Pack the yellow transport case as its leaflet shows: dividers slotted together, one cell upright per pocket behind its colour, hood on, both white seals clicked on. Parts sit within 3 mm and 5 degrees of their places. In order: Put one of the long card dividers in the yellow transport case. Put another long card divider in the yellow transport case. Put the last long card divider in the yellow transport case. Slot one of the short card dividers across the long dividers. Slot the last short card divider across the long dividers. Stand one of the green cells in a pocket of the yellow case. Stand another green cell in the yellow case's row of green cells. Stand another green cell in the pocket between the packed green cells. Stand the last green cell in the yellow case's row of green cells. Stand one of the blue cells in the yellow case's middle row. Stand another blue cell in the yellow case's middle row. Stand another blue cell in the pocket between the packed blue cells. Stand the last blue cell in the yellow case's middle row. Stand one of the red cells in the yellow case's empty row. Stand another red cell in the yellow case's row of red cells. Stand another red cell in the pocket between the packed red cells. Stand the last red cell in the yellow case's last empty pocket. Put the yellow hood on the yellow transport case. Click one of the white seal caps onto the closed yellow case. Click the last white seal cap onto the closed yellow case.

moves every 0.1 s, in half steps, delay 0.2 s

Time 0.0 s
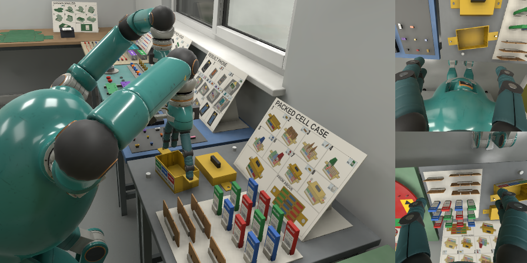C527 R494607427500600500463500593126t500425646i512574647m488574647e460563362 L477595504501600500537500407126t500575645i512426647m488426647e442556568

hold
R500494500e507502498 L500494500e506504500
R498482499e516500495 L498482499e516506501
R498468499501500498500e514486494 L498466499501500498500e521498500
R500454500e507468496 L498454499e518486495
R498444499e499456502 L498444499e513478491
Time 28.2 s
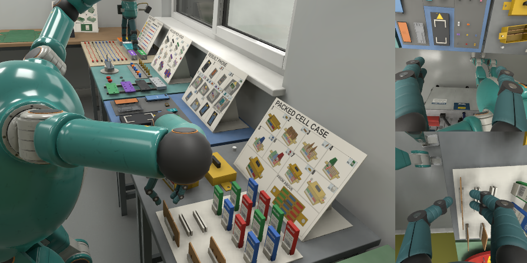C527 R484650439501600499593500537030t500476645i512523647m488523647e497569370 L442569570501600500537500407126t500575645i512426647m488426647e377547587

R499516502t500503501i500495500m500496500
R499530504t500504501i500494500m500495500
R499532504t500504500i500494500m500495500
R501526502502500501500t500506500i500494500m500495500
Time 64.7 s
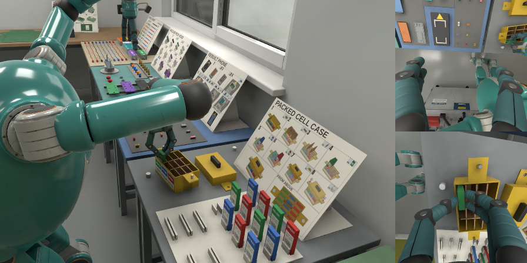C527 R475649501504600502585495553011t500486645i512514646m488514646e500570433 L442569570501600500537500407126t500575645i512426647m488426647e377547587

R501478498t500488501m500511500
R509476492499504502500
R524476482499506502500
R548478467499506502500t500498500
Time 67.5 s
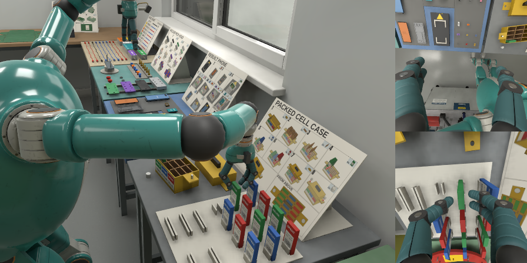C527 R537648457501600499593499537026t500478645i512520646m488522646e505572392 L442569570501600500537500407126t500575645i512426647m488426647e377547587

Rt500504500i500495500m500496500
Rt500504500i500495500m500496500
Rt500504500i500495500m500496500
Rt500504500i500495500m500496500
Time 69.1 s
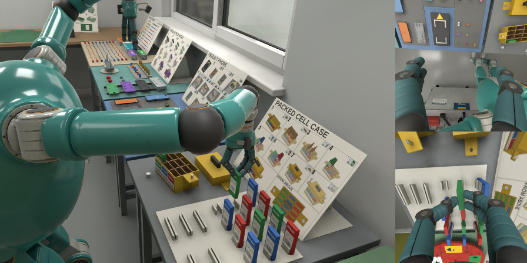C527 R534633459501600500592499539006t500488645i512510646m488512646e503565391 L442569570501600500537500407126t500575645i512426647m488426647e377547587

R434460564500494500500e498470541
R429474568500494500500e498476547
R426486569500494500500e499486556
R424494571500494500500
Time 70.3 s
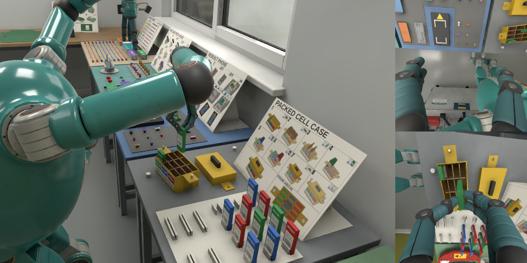C527 R490623503503600501587497550006t500488645i512510646m488512646e499557429 L442569570501600500537500407126t500575645i512426647m488426647e377547587

R486504512502496501500
hold
R500500500
hold
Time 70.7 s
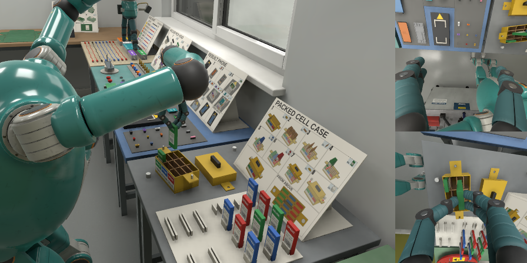C527 R485624507503600501585497552006t500488645i512510646m488512646e497558433 L442569570501600500537500407126t500575645i512426647m488426647e377547587

hold
R502506501500506500500
R504516501502510501500
R502532501t500522489
R500544500500502500500
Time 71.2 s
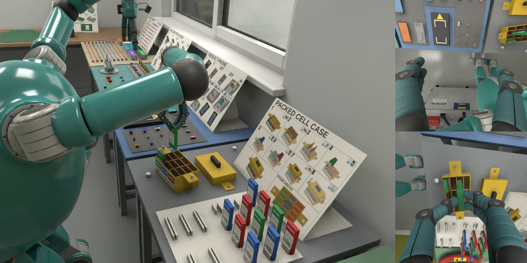C527 R486625507503600502587497550006t500488645i512510646m488512646e497558433 L442569570501600500537500407126t500575645i512426647m488426647e377547587

R500544500
R500534500
R500536500
R500542500
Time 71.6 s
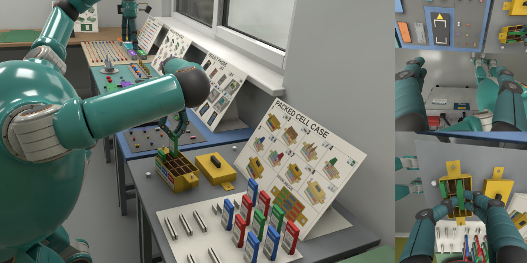C527 R486634507503600502587497548006t500488645i512510646m488511646e499562434 L442569570501600500537500407126t500575645i512426647m488426647e377547587

R498548499
R498548499e500520506
R500540500
R500526500
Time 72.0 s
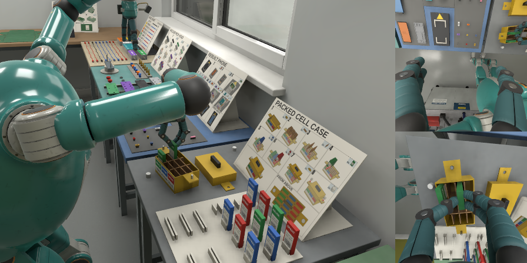C527 R485644507502600502587497548006t500488645i512510646m488511646e499568434 L442569570501600500537500407126t500575645i512426647m488426647e377547587

R500514500
R500504500
hold
Ri500478489
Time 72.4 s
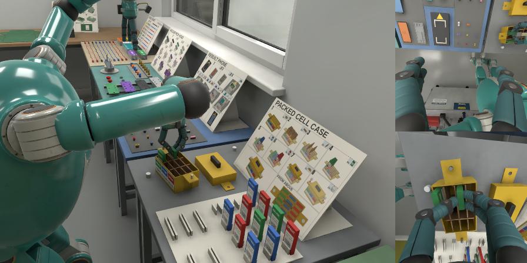C527 R485648507503600502587497548006t500488645i512510646m488511646e499570435 L442569570501600500537500407126t500575645i512426647m488426647e377546587

Rt500517492i500483492m500487494
Rt500506498i500494498m500495499
R500502500t500499500i500501500m500501500
Rt500498500i500502500m500502500
R500502500t500497500i500503500m500503500
R500496500t500496500i500504500m500504500
R500490500t500487500i500514500m500512500
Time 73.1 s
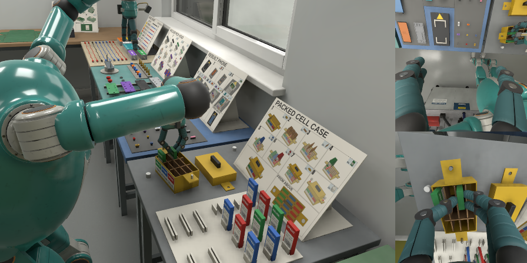C527 R485649507503600502587497548011t500485645i512512647m488513646e499571435 L442569570501600500537500407126t500575645i512426647m488426647e377546587

R500482500i500514500m500513500
R501478498t500491500
R506476494500502500500t500496500
R514476483
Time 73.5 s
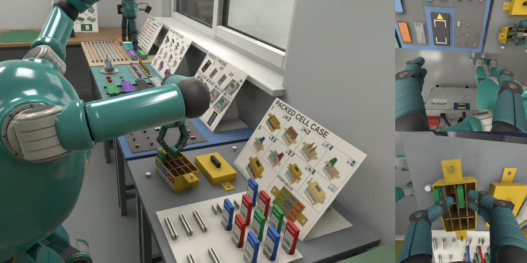C527 R485647507503600502587497548030t500475645i512522647m488522646e499570435 L442569570501600500537500407126t500575645i512426647m488426647e377546587

R531480461500504500500i500501500
R550486440
R560492426498502501500e519488424
R562494421498502501500e514486419
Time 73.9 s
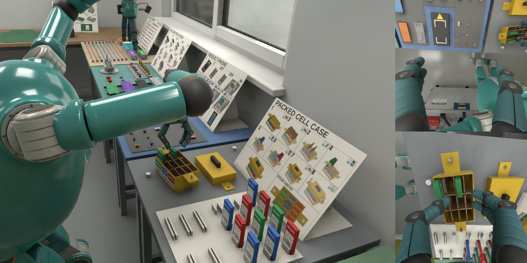C527 R489642503503600502588497547039t500471645i512527647m488528646e501567429 L442569570501600500537500407126t500575645i512426647m488426647e377546587

R562496421
R564498421500502500500
R564502421498504499500
R564500419498504499500
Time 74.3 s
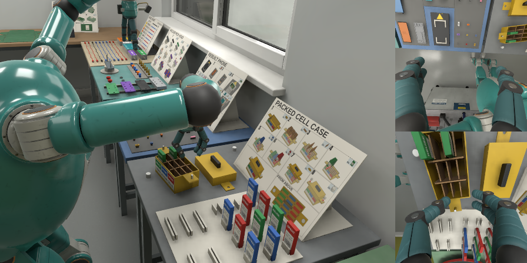C527 R502640486502600502589497546039t500471645i512528647m488528646e504565412 L442569570501600500537500407126t500575645i512426647m488426647e377546587

R564500419499504502500e494496429
R564500421
R564498421498502499500
R563502419498502499500
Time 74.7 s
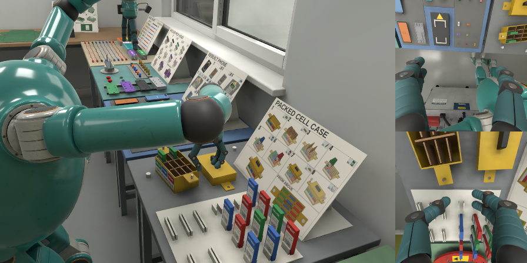C527 R518640466501600501590498543039t500471645i512528647m488528646e503565392 L442569570501600500537500407126t500575645i512426647m488426647e377546587

R564502419
R564500421500502500500
R562500421500504500500e487498460
R562502421
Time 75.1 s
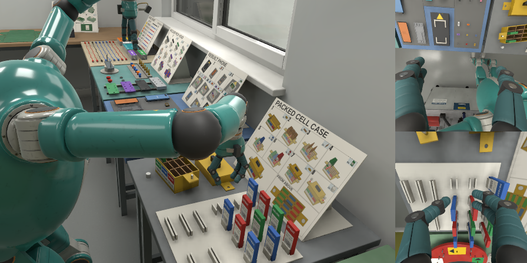C527 R530640450501600501591498542039t500471645i512528647m488528646e501566382 L442569570501600500537500407126t500575645i512426647m488426647e377546587

R560502426498502499500
R554504433498504501500
R541504448
R527506466498504499500
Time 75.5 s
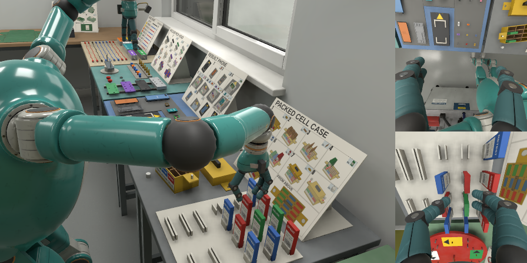C527 R543641433501600500592499540039t500471645i512528647m488528646e499567374 L442569570501600500537500407126t500575645i512426647m488426647e377546587

R513504485
hold
hold
hold
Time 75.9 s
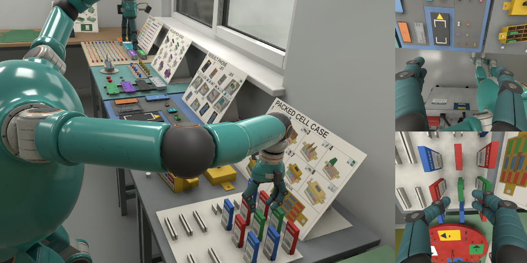C527 R550642425501600499593500538039t500471645i512528647m488528646e498568373 L442569570501600500537500407126t500575645i512426647m488426647e377546587

R499514502t500505500i500495500m500495500
R497530503502500501500
R497534503t500505500i500495500
R499526502t500505500i500495500m500496500
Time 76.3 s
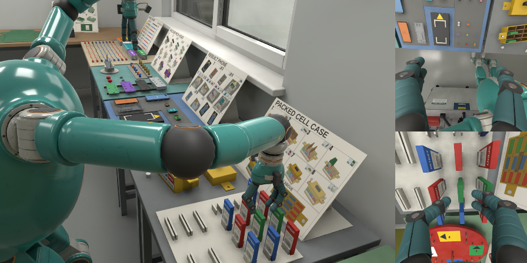C527 R550644425501600499593500538035t500474645i512526647m488526646e499569373 L442569570501600500537500407126t500575645i512426647m488426647e377546587

R499516502t500505500i500495500m500496500e503500505
Rt500505500i500495500m500496500
Rt500505500i500495500m500496500
Rt500505500i500495500m500496500
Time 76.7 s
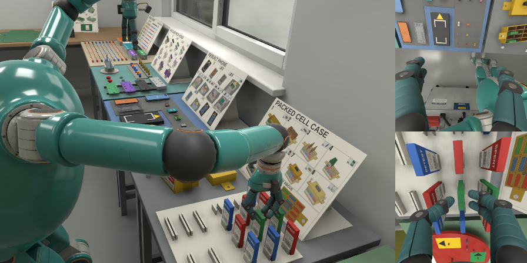C527 R549649426500600500593500538022t500480645i512519647m488520646e499571373 L442569570501600500537500407126t500575645i512426647m488426647e377547587

Rt500505500i500495500m500496500
Rt500505500i500494500m500496500
Rt500505500i500494500m500496500
Rt500502500i500497500m500496500
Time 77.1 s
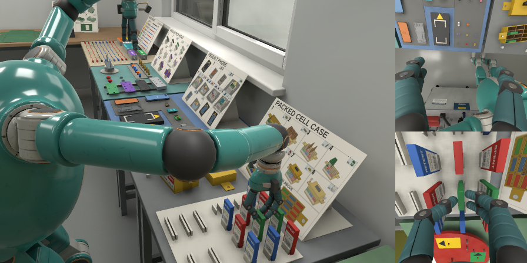C527 R549649426501600500593500538013t500486645i512514647m488516646e499571373 L442569570501600500537500407126t500575645i512426647m488426647e377547587

Rt500499500i500500499m500496500
R500498500t500502499i500497499m500499500
R500492500t500512495i500490496m500494497
R500484500t500522489i500483493m500488494
R500478500t500526485i500479490m500482491
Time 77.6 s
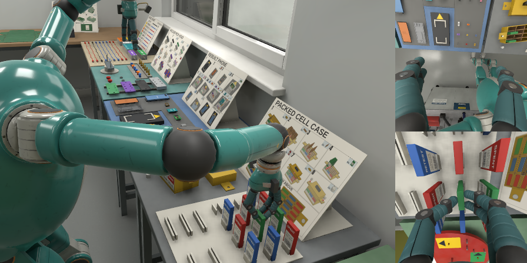C527 R549648425500600500593500538010t500486646i512512647m488513647e499570373 L442569570501600500537500407126t500575645i512426647m488426647e377547587

R500476500t500525486
R500470500t500524487
R498460501
R494436505500498500500
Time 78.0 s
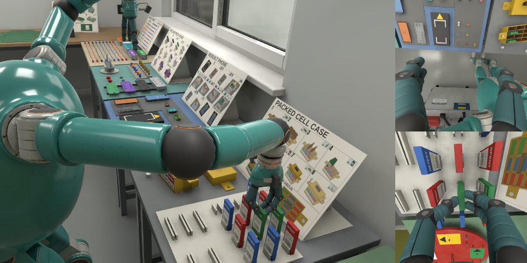C527 R549643425501600500593499538006t500489645i512511647m488513646e498568373 L442569570501600500537500407126t500575645i512426647m488426647e377547587

R490416512500496500500
R475412526500496500500e494460506
R459424546500496500500
R443448562500494500500
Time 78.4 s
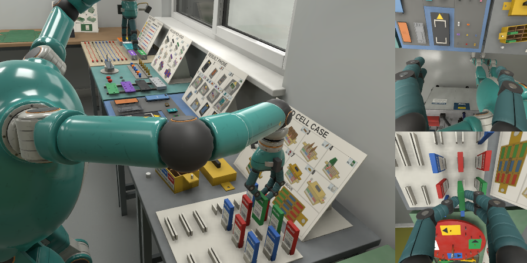C527 R548631427501600500592499539006t500489645i512512647m488513646e497564372 L442569570501600500537500407126t500575645i512426647m488426647e377547587

R436472572500494500500
R432490578500496500500
R429498581500496500500e510486541
R429500581
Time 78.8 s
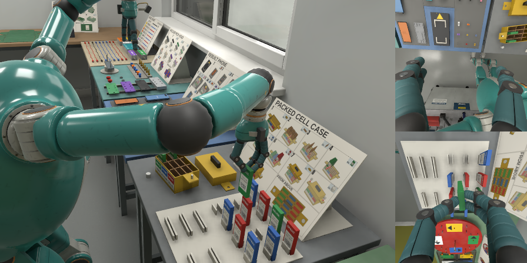C527 R535619441502600500591498543006t500489645i512512647m488513646e498558377 L442569570501600500537500407126t500575645i512426647m488426647e377547587

R427500580500496500500
R430500579
R430500579502496501500
R430500579e505486564
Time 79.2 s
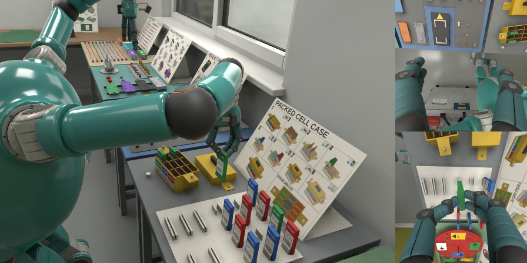C527 R520619459502600500589498545006t500489645i512512647m488513646e500556389 L442569570501600500537500407126t500575645i512426647m488426647e377547587

R430500579500498500500
R430502579500496500500
R429502581
R429506581502498501500
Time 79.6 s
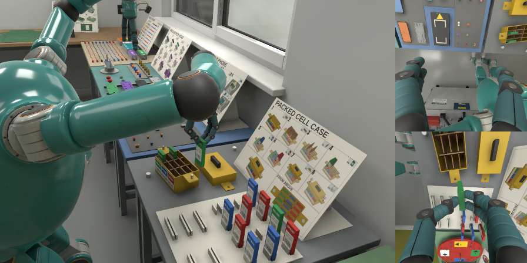C527 R504619477502600500588498547006t500489645i512512647m488513646e501553404 L442569570501600500537500407126t500575645i512426647m488426647e377547587

R430508579500496500500e486494586
R433512576500496500500
R440516567502496499500
R456522547502494499500
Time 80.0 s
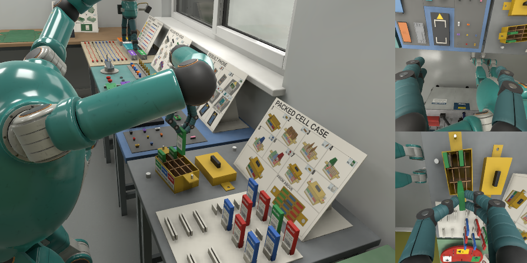C527 R491620492502600500587498549006t500489645i512512647m488513646e500553418 L442569570501600500537500407126t500575645i512426647m488426647e377547587

R475520528
R490512512
R497504503
R500500500500498500500
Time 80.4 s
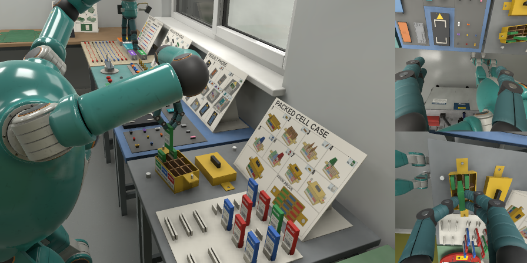C527 R481624504503600501586497552006t500489645i512512647m488513646e497555431 L442569570501600500537500407126t500575645i512426647m488426647e377547587

hold
hold
R498510501502504501500
R497522503504508499500
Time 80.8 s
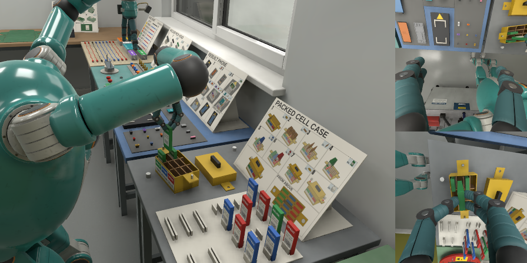C527 R481625504503600501585497552006t500489645i512512647m488513646e497555431 L442569570501600500537500407126t500575645i512426647m488426647e377547587

R498536501502506499500
R500544500
R500542500
R500536500e503516503
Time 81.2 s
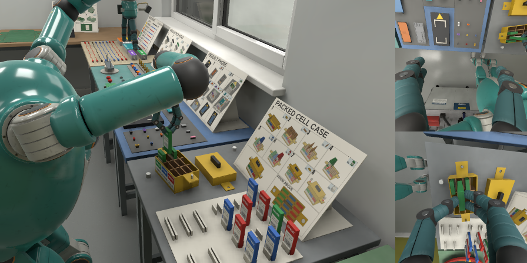C527 R480630504504600503587496549006t500489645i512512647m488513646e498559432 L442569570501600500537500407126t500575645i512426647m488426647e377547587

R501540498e504516501
R501546496e503520503
R501540496e503518503
R501528498
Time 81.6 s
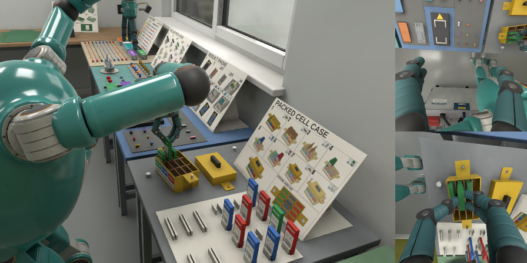C527 R480638504504600503587496549006t500489645i512512647m488513646e499562433 L442569570501600500537500407126t500575645i512426647m488426647e377547587

Rt500523488i500478490m500482492
R500502500
R500500500
hold
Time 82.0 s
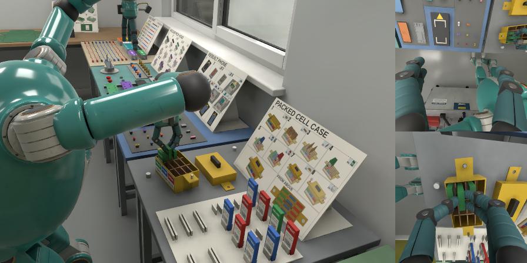C527 R480645503503600503587496549006t500489645i512511647m488513646e499565433 L442569570501600500537500407126t500575645i512426647m488426647e377547587

Rt500518492i500484493m500486494
Rt500506497i500494498m500495498
R500502500t500499500i500501500m500501500
Rt500498500i500502500m500502500
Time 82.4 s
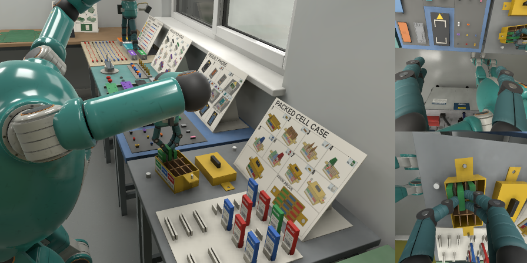C527 R480645503504600503587496549006t500489645i512511647m488513646e499565433 L442569570501600500537500407126t500575645i512426647m488426647e377547587

R500500500t500497500i500503500m500503500
R500494500t500497500i500504500m500504500
R500490500t500488499i500513499m500512500
R500484500t500486500i500514500m500512501
